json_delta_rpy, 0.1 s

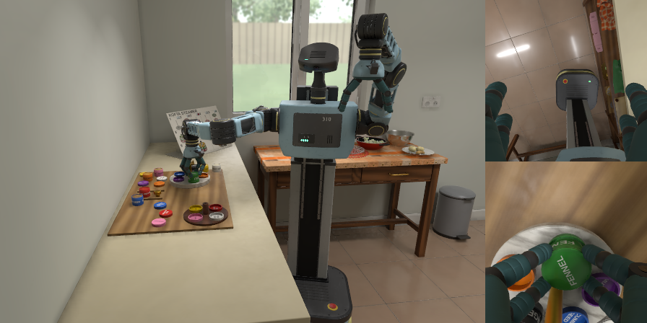R 92 -552 73, 0 0 -100, 75 -66 0, 26, tips 20 -20 129, 19 22 130, -19 24 130, -19 -23 130. L 499 115 454, 0 0 -100, 0 -100 0, 112, tips 19 66 131, 19 -66 131, -19 -66 131, -19 66 131. Base. Camera 1562 -68 605, -94 -16 -30, -17 99 0

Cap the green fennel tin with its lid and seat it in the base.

{"right": {"grip": 0.13, "thumb": {"thumb_x": 1.3, "thumb_y": -11.0, "thumb_z": 3.0}, "index": {"index_x": 0.0, "index_y": 17.1, "index_z": 5.0}, "middle": {"middle_x": 0.0, "middle_y": 18.0, "middle_z": 5.0}, "ring": {"ring_x": 0.0, "ring_y": -18.1, "ring_z": 5.0}}}
